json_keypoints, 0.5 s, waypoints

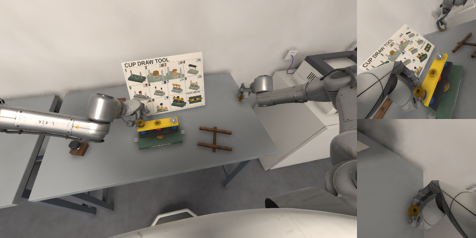R 714 -530 868, 0 0 -100, 97 -25 0, 24, tips 15 28 134, 27 68 136, 7 67 135, -11 44 68. L 556 74 1000, 1 0 -100, -82 57 -1, 24, tips 15 -27 134, 26 -68 135, 7 -66 135, -11 -46 60. Base. Camera 129 -16 1557, 59 -12 -80, -20 -98 0
{"right": {"points": [713.6, -530.0, 987.9, 692.5, -524.5, 867.9, 734.9, -535.5, 867.9], "thumb": [14.8, 27.7, 134.1], "index": [26.8, 68.0, 135.9], "middle": [7.0, 67.4, 134.8], "ring": [-10.6, 43.7, 68.4]}, "left": {"points": [555.6, 74.4, 1120.2, 538.5, 86.4, 1000.0, 574.4, 61.8, 1000.3], "thumb": [14.8, -27.4, 134.1], "index": [25.6, -68.1, 135.5], "middle": [7.2, -66.1, 135.0], "ring": [-10.7, -46.2, 60.4]}, "base": [0.0, 0.0, 0.000]}

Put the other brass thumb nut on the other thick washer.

{"right": {"points": [694.4, -475.0, 1036.4, 680.6, -472.9, 916.4, 708.8, -477.2, 916.5], "thumb": [16.8, 46.7, 129.1], "index": [23.6, 56.0, 132.0], "middle": [6.1, 60.2, 132.1], "ring": [-10.6, 44.7, 63.3]}, "left": {"points": [555.8, 74.4, 1119.4, 544.9, 82.2, 999.3, 568.3, 66.1, 999.5], "thumb": [12.8, -48.4, 127.8], "index": [23.7, -57.3, 132.0], "middle": [6.3, -58.3, 131.5], "ring": [-10.6, -45.5, 60.9]}, "base": [-0.1, 0.0, 0.000]}
